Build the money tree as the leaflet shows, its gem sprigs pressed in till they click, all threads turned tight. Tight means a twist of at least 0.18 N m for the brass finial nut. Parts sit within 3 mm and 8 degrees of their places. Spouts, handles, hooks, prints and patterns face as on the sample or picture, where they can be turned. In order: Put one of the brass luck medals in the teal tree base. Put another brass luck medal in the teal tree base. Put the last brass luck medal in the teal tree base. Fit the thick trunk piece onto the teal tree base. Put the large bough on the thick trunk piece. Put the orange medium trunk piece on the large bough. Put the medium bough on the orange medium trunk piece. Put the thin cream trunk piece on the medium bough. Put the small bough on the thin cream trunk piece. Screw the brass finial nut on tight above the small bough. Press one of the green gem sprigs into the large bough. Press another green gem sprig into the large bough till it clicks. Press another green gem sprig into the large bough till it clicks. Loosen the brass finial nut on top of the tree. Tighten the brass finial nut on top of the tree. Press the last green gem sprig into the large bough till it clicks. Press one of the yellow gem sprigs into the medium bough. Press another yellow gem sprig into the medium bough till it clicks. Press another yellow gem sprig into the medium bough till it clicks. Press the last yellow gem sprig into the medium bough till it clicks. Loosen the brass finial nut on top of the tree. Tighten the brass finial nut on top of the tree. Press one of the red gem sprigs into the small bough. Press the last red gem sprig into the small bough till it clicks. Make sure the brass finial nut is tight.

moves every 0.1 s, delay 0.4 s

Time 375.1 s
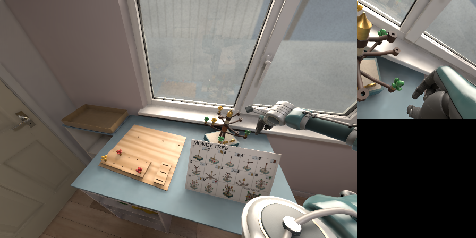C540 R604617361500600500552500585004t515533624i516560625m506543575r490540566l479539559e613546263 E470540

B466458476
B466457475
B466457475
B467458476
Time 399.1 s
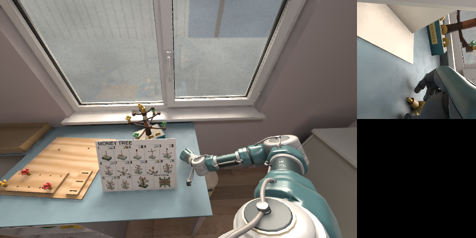C540 R514675357527584548417495555026t514518625i515575626m506544574r490539565l478539560e588588307 E470540

R503492503486500508500
R502496502488500508500
R502497502489500507500
R502498502490499506500
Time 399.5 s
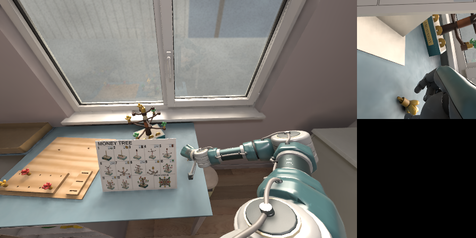C540 R515669357522590537416498554026t515518625i515575626m506544574r490540566l478539560e592581306 E470540

R502499502491499505500
R501500501492500505500
R501499500493500505500
R501499500494500504500
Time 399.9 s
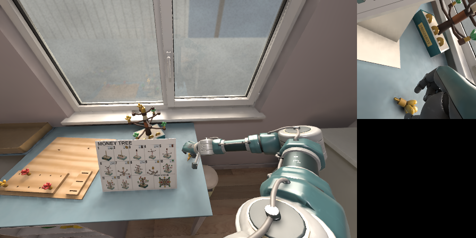C540 R515667358511598519416498554026t515518625i515575626m506544574r490540566l478539560e594575306 E470540

R501499500495500503500
R500500499494500503500
R500499500494500503500
R500499500494500504500
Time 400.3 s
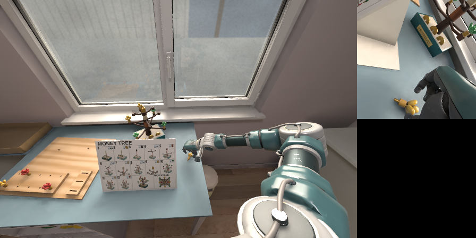C540 R516667359503600507415498553026t515518625i515575626m506544574r490540566l478539560e593573307 E470540

R500499500494500504500
R501500500494500503500
R500499500493500504500e497503502
R500499500492500505500
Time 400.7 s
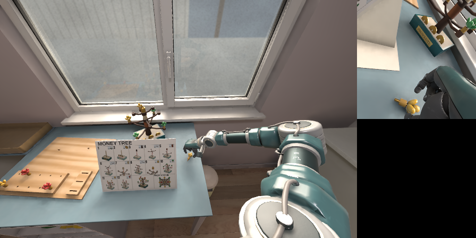C540 R516667360498600499415499553026t515518625i515575626m506544574r490540566l478539560e592572308 E470540

R501499501491500506500
R502500501488499507500
R502500502486499508500
R502500503486500509500
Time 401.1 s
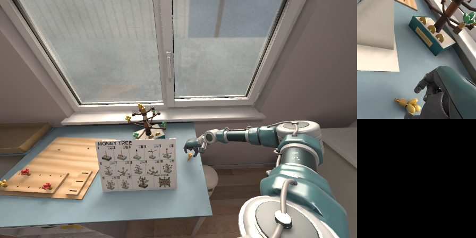C540 R517667360492599489415499553026t515518625i515575626m506544574r490540566l478539560e592573308 E470540

R502500504485500509500
R502500503484500509500
R502500503485500509500
R502501502487499508500e481523506
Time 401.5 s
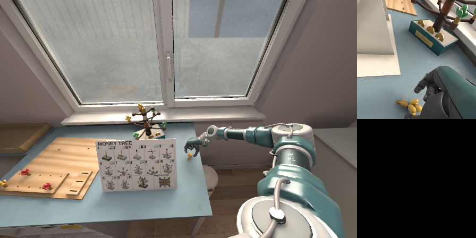C540 R517667361484595475415499552026t515518625i515575626m506544574r490540566l478539560e589577310 E470540

R501501501488499506500
R501500499493500504500
hold
hold
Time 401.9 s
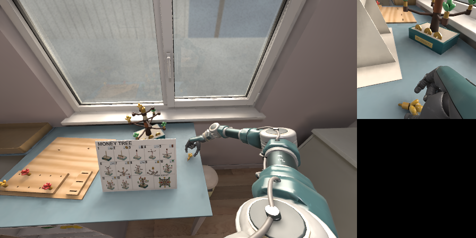C540 R518667362471584454415499552026t515518625i515575626m506544574r490540566l478539560e583585312 E470540

R499499498500500499500
R499500499
hold
hold
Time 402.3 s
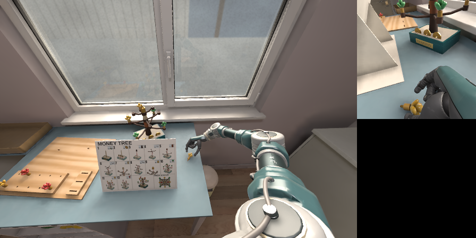C540 R518666363465574443414499552026t515518625i515575626m506544574r490540566l478539560e579589313 E470540

R499503500
R500507501e491513500
R500510500
R500511499
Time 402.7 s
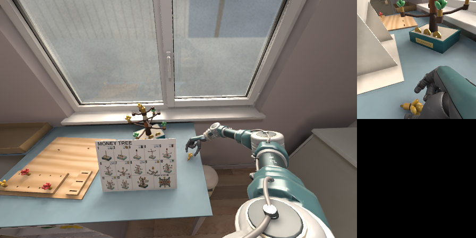C540 R518667363465574443414500552026t515518625i515575626m506544574r490540566l478539560e578589314 E470540

R499510499
R499509498
R499505498e493510499
hold
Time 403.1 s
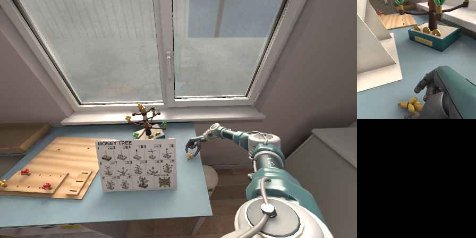C540 R519670364465574443414500552026t515518625i515575626m506544574r490540566l478539560e576593313 E470540

hold
R500499498
hold
hold
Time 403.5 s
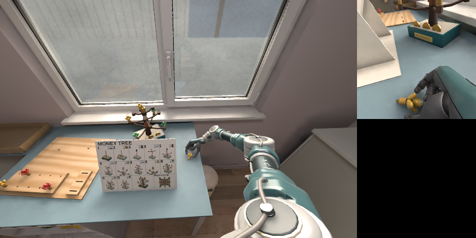C540 R518674364465574443414499552026t515518625i515575626m506544574r490540566l478539560e574596313 E470540

hold
R500499498
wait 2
R500498498500499500500t501503500i500496500
R500498499t501506500i500494500
R499499499500499500500i500494500
R499499498t500505500i500494500
Rt500505500i500493500
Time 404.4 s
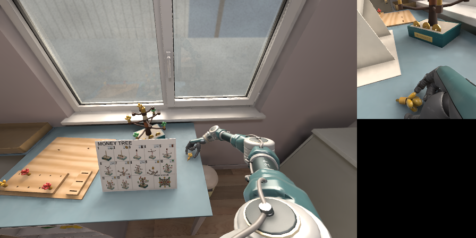C540 R519674364465574443414500552026t515518625i515575626m506544574r490540566l478539560e574597313 E470540

Rt500505500i500493500
Rt499505500i500493500
Rt500503499i501495499
Rt500507498i501492497m500500498r500500498l501500498
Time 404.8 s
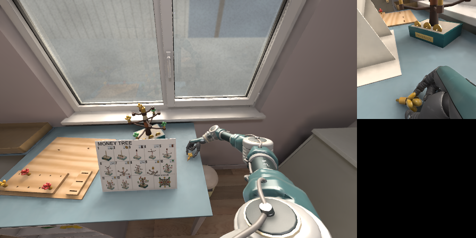C540 R519674364466574442414500550016t515524625i515568626m507544574r490540566l478539560e573597313 E470540

Rt501507498m500500497r500500497
Rt501509498i501491497l501500497
Rm500500497r500500497
Rt500506499i501494499m500500497r500500497l500500497
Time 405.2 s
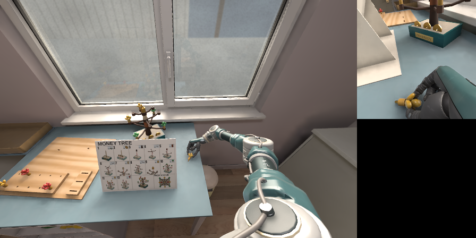C540 R519674364466574442414500550012t515527625i515563626m507544574r490540566l478539560e573597313 E470540

Rm500500497
Rm500500497r500501498
Rm500500497l500501499
hold
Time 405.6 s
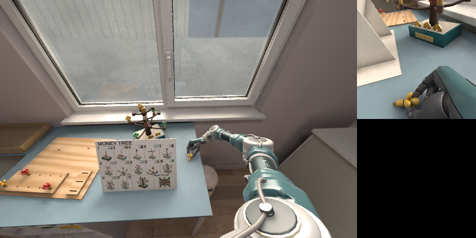C540 R519674364466574442414500551009t515529624i516561625m507544570r490540562l479539557e573597313 E470540

Rr499501499l500501499
hold
Rt500504499i501496499r500501499
Rt500501500i500499500r501500500
Rt500499500i500501500
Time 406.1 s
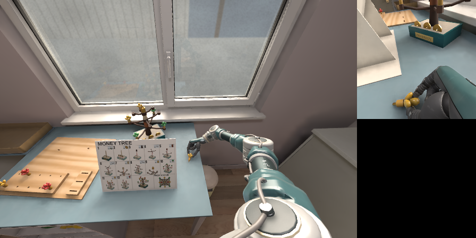C540 R519674364466574442414500551008t515529624i516561625m507544566r490541559l478540554e573597313 E470540

Rt500498500i500501500r500499501
Rt500498500i500502500l500500501
Rt500497500i499503500
Rt500495500i499508500m500500501r500500501
Rt500492500i499510500m500501503r500500502l500500502
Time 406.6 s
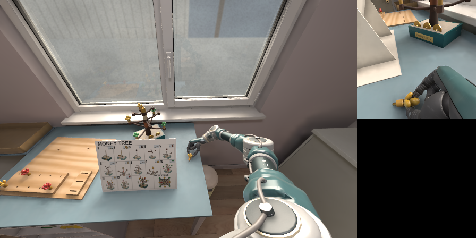C540 R519674364466574442414500551009t515529624i516561626m507544566r491541559l478540554e573597313 E470540

Rt500495500m500501504
Rm499501504r500500502
Rr500500502l500500502
Rm500500502
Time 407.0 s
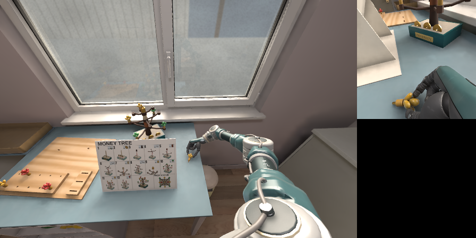C540 R519674364466574442414500550016t515524624i515567626m507544566r490541560l478540554e573597313 E470540

Rm500500502r500500502
Rr500500502l500500501
hold
Rm500499501r500500502l501499502
hold
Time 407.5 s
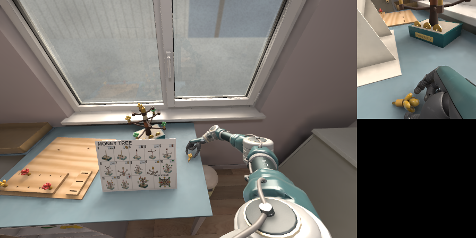C540 R519674364466574442414500550024t515520624i515573626m506545572r490541564l478540558e573597313 E470540

R499499498500499500500m500499501
R499499496501496500500m500500501
R498499494501493500500m500500501
R497499493501491499500m500500501
R496500493501491499500
R498500495501494500500
R500499497500498500500
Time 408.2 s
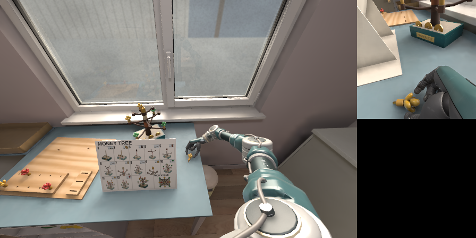C540 R518674363467575442412499548023t515520624i515573626m506544573r490541566l479539560e572597314 E470540

hold
R499499498
hold
hold
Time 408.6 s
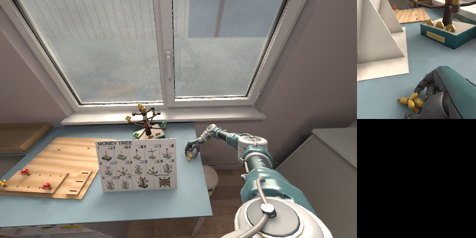C540 R518674361475576440407499538023t515520624i515573626m506544574r490541566l479539560e569598315 E470540

R499499498
hold
hold
Rt500503500i500496500
Rt500505500i500494500
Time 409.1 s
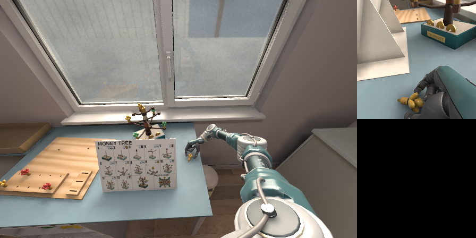C540 R518674361475575439407500538023t515520624i515573626m506544574r490541566l479539560e569598315 E470540

Rt500505500i500494500
Rt500504500i500493500
Rt500504500i500493500
Rt500504500i501493500
Rt500502500i501496499
Rt500506498i501493497m500500499r500500498l500500499
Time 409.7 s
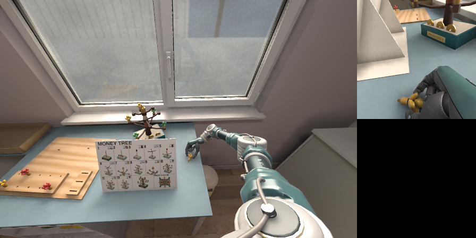C540 R518674361475575439407500538017t515524624i515568626m506544574r490541566l479539560e569598315 E470540

Rt501511497i501490496m500500497r500500497l500500497
Rt501509498i501493498l501500497
Rt500505499i500497499m500500497r500500497
Rm500500497r500500497l500500498
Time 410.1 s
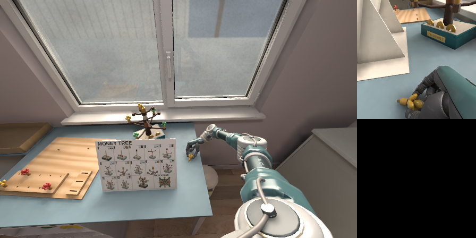C540 R518674361475575439407500538013t515526625i516563626m506544574r490541566l479539560e568598315 E470540

Rm500500497l500500498
Rt501504499m500500497r499501498
Rr499501498l500501498
hold
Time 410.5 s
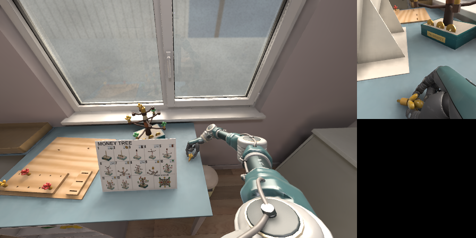C540 R518674361475575439407500538012t515527624i515563625m506544571r491540563l479539557e569598315 E470540

hold
hold
hold
R500498498
R500497498
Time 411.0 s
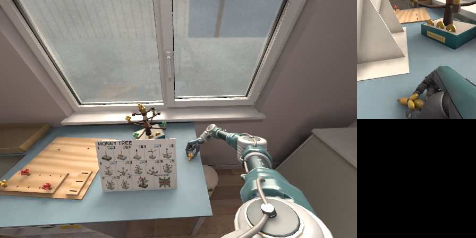C540 R518674361475575439407500538012t515527624i515563625m507544568r490541559l478540554e569598315 E470540

R499497498
R499496498
R500494498
R500493498
R500494498
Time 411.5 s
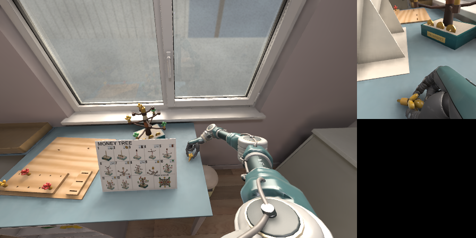C540 R518674361475575439407500538012t515527624i515563625m507544568r490541559l478540554e569598315 E470540

R499496498
hold
hold
hold
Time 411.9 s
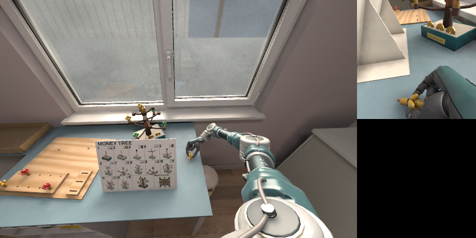C540 R518672361475575439407500538012t515527624i515563625m507544568r490541559l478540554e570597315 E470540

R498491499503500499500
R496483499507500497500
R494477499509500496500
R493474498510500496500
R492471498512500496500
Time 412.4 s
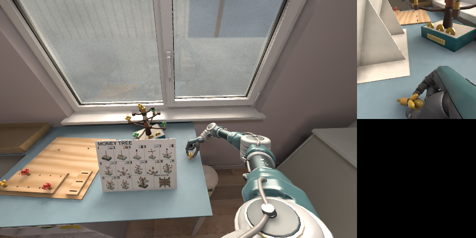C540 R518671361475575439407500538012t515527624i515563625m507544568r490541559l478540554e571596315 E470540

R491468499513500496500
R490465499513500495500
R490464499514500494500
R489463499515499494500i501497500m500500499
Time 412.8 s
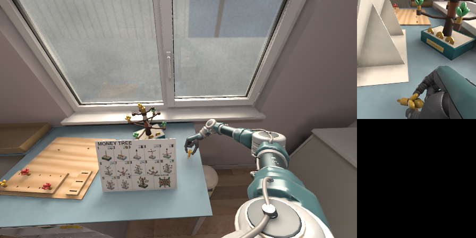C540 R516663362479583449407500538012t516527624i515563625m507544568r490541559l478540554e580588313 E470540

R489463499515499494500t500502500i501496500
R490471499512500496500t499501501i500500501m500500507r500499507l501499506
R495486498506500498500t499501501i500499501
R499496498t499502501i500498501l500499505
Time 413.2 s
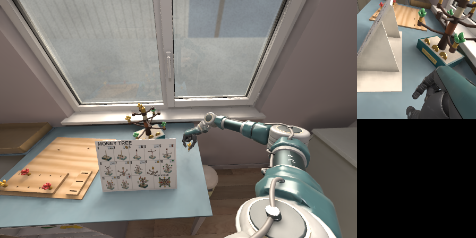C540 R512649362486593467407500538007t516530623i516560624m507544567r490541559l478540554e589578310 E470540

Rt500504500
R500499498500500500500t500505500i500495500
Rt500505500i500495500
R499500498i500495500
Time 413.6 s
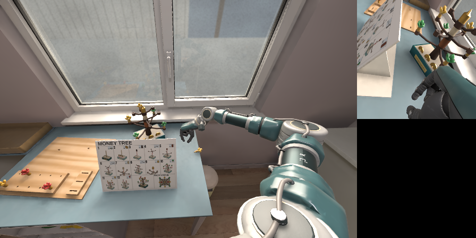C540 R509637363493598483407499537005t515531624i516559625m507543572r490540564l479539558e592572308 E470540

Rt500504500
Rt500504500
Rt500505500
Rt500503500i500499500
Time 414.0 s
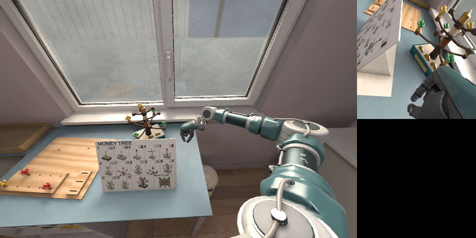C540 R509637363493598483407500537000t515536624i516554626m507544574r490540566l478539560e592572308 E470540

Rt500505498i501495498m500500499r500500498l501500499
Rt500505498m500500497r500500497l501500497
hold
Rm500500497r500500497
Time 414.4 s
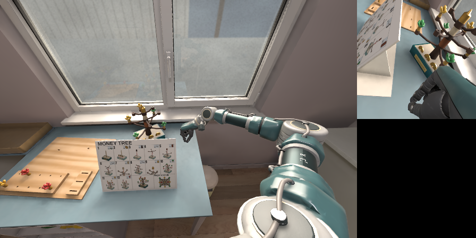C540 R509637363493598483407500537000t515539625i517551626m507544574r490540566l478539560e592572308 E470540

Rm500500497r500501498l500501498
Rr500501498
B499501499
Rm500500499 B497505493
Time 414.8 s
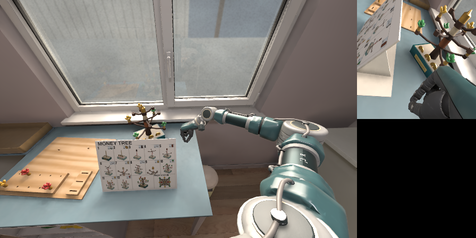C540 R509637363493598483407500537000t515540624i517551625m507544572r490540564l479539557e592572308 E470540

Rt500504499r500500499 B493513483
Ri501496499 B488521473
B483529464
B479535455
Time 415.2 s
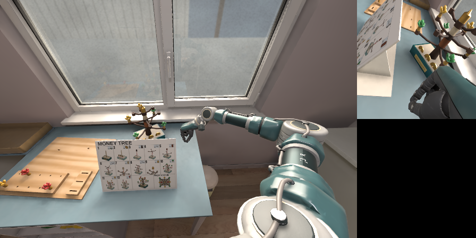C540 R509637363493598483407500537000t515540624i517551625m507544569r490541561l479540555e592572308 E470540

Rt500503498 B477541447
B475547440
B472552435
B470556430
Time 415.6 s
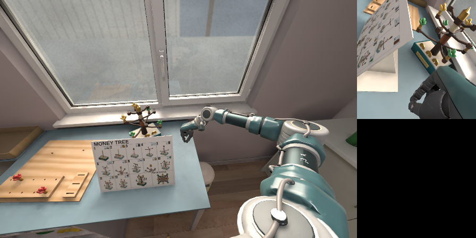C540 R509637362493598483407500537000t515540624i517551626m507544568r490541561l479540555e592572307 E470540

B469558426
B469561423
B468562422
B468562422
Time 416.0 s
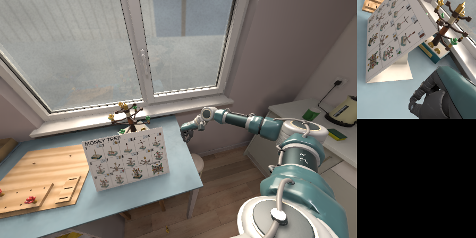C540 R509637363493598483407500537000t515539624i517551625m507544568r490541561l479540555e592572307 E470540

B468560423
B469558425
R500499499 B471555429
B473552434
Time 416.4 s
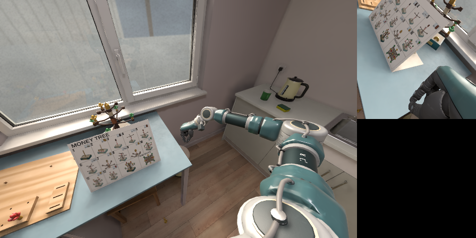C540 R509637363493598483407500537000t515539624i517551625m507544568r490541561l479540555e591572308 E470540

B475547441
B477541448
B480535455
B484528463
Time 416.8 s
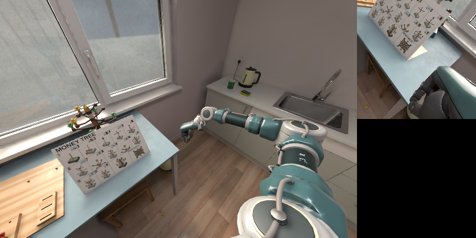C540 R509637363493598483407500537000t515539624i517551625m507544568r490541561l479540555e592572309 E470540

B488520473
B492513483
B496506492
hold
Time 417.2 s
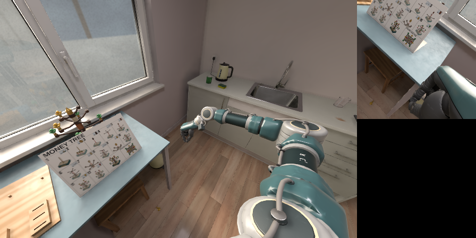C540 R509637364493598483407500537000t515539624i517551625m507544568r490541561l479540555e592572309 E470540

hold
Rt500503499
Ri500497499
hold
